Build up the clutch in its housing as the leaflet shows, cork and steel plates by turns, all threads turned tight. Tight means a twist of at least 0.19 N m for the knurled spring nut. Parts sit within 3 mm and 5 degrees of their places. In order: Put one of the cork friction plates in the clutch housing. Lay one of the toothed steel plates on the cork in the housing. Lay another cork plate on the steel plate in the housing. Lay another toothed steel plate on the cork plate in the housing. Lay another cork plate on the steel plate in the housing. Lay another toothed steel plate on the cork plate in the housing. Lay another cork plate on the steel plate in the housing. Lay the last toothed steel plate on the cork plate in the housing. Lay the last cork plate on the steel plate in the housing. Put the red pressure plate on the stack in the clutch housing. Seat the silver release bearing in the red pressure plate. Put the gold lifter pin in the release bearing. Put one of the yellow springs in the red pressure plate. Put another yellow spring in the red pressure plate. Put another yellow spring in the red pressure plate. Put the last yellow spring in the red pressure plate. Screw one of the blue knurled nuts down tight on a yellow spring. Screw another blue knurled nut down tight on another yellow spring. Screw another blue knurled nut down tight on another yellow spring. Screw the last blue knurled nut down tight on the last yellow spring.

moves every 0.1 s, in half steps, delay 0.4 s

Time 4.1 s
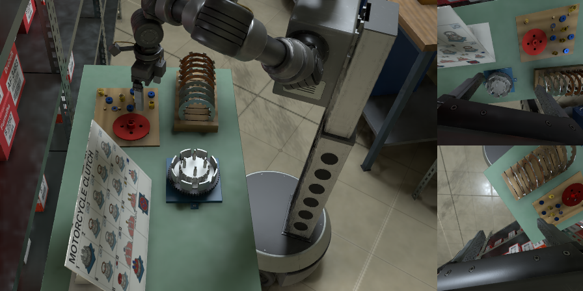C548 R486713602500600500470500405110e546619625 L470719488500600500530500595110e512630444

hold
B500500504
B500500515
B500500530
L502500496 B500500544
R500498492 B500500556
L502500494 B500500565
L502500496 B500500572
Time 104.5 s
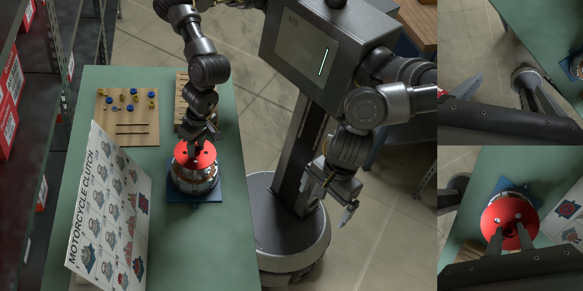C548 R505756470500600500434500425029e485666525 L578720402500600500438500579110e637630411

hold
R500502502
R500506504
R498516504
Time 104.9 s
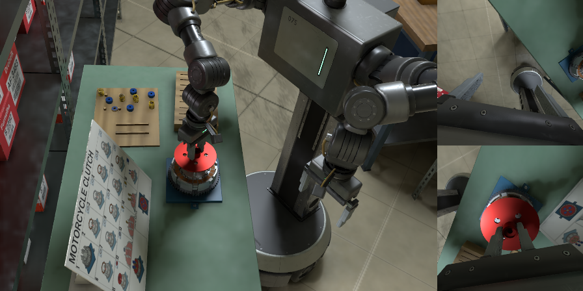C548 R505757470500600500434500425029e486667524 L578719402500600500438500579110e637631411

R498526502
R500532500
R500534500
R500534500
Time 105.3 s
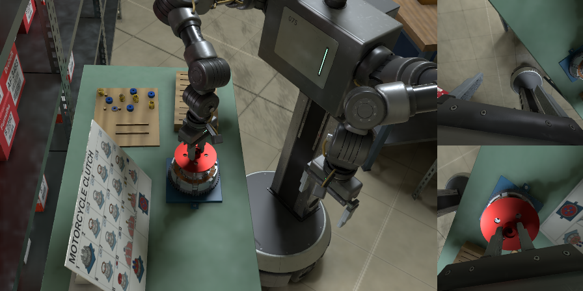C548 R505758470500600500434500425029e486667524 L578719402500600500438500579110e638631411

R500534500
R500526500
R502518502
hold
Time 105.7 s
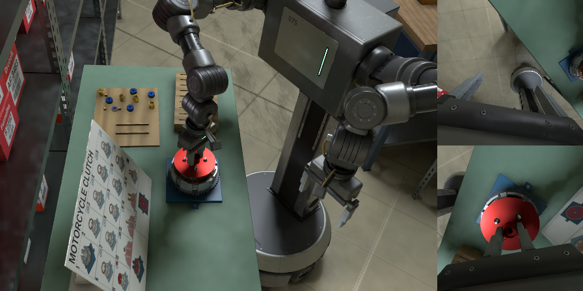C548 R505765470500600500434500425029e485672523 L578720402500600500438500579110e638631411

hold
hold
R500500500500500500510
R500500500500500500507
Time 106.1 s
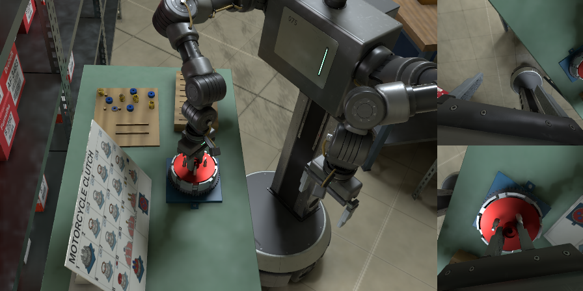C548 R505771470500600500434500425029e485676522 L578720402500600500438500579110e638631411

hold
hold
hold
hold
R500484502
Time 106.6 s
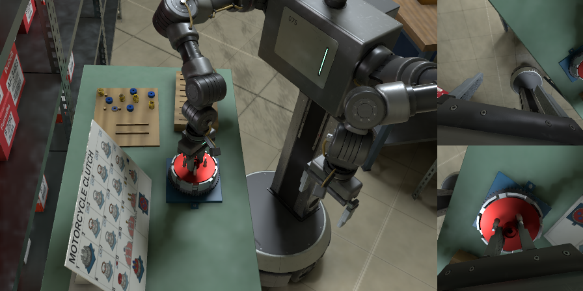C548 R505771470500600500434500425039e485676522 L578719402500600500438500579110e637631411

R498466502500502500500
R494444506500506500500
R486436516500514500500
R462446540500540500500e472456546
R436470566500564500500e456462568
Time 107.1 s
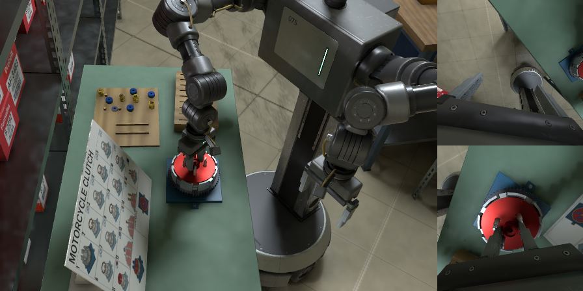C548 R505769470500600500434500425036e485675522 L578720402500600500438500579110e637631411

R418486584500582498500e442482586
R412494592500590498500e438500596
R410498594500592500500e446496598
R412500592502592500500e456492596
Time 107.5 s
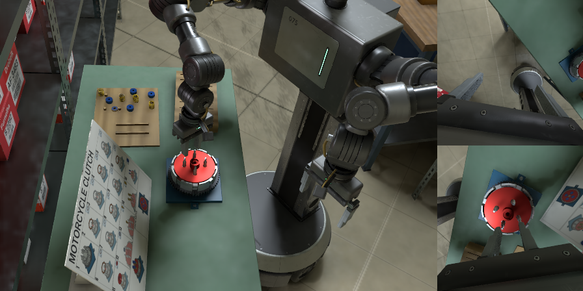C548 R500758475499600500420499439036e482667528 L578720402500600500438500579110e637631411

R414508590502592500500e460504594
R414520590500594500500e462522594
R414530590500594500500
R414534590500592500500
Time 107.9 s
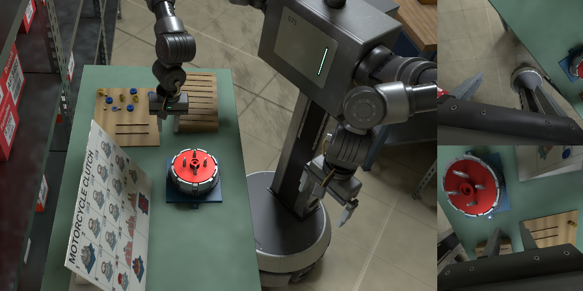C548 R481756494500600500400500499036e470665547 L578719402500600500438500579110e638631411

R414536590502590500500
R414536588502592500500
R416536588500592502500
R418536586500590502500e494528566
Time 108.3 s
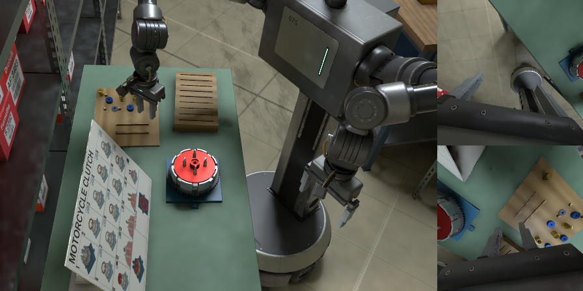C548 R463761512500600500421501561036e462668567 L578720402500600500438500579110e638630411

R426540578500582500500
R438542564500570500500
R464538540500546502500
R484530516502522502500
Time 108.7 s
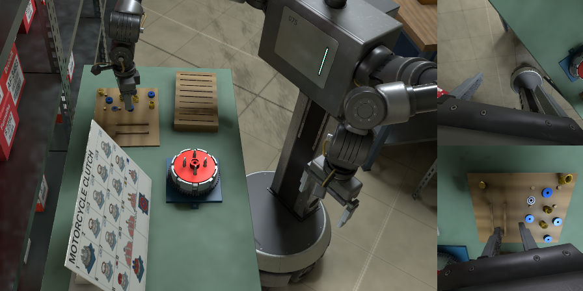C548 R446768531500600500476500597036e458676584 L578720402500600500438500579110e638630411

R496516502
hold
R502500498
hold
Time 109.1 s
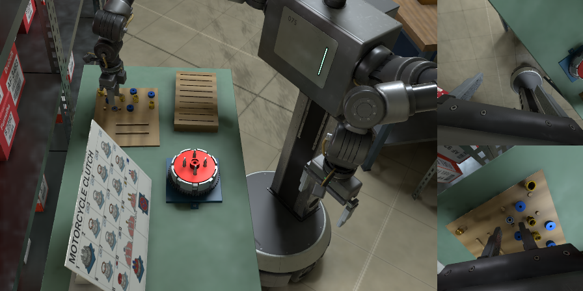C548 R435777542500600500519500598036e458682593 L578719402500600500438500579110e638631411

hold
hold
hold
R500506500
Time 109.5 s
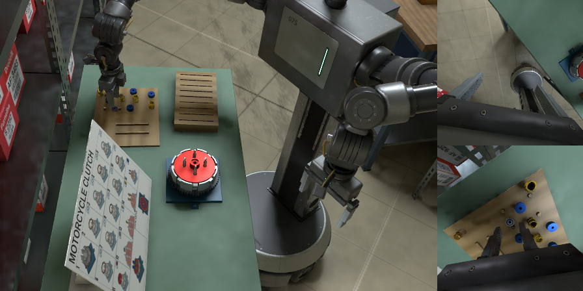C548 R434778542500600501520499598036e457684592 L578720402500600500438500579110e638631411

R500516500
R500530500498502500500
R500540498
R500538500
R500524500
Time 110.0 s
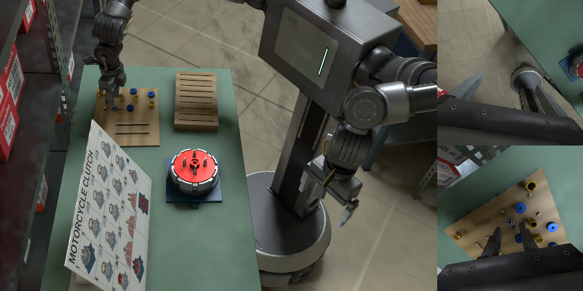C548 R434778542500600500520500598036e457684592 L578719402500600500438500579110e637631411

R500512500
hold
hold
hold
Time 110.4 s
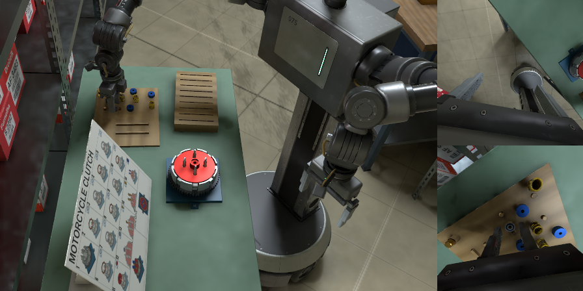C548 R434786542500600500520500598036e457689591 L578719402500600500438500579110e638631411

R500498500500500500473
hold
hold
hold
hold
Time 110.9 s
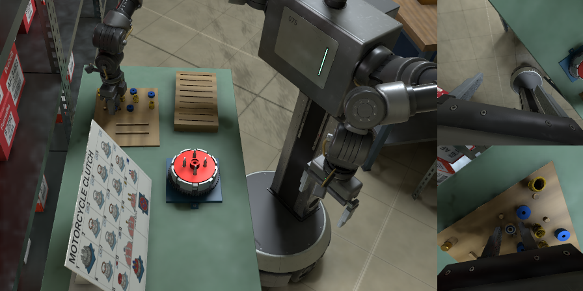C548 R434787542500600500520500598036e457689591 L578719402500600500438500579110e638631411

hold
hold
hold
R500484500
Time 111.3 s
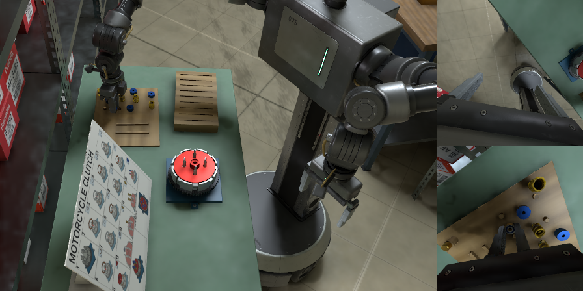C548 R434787541500600500520500598019e457689591 L578719402500600500438500579110e637631411

R502466500
R506442496
R516428486500502500500
R538430460502508500500
R562444436502514500500e502458458
R578454418502516500500e506450434
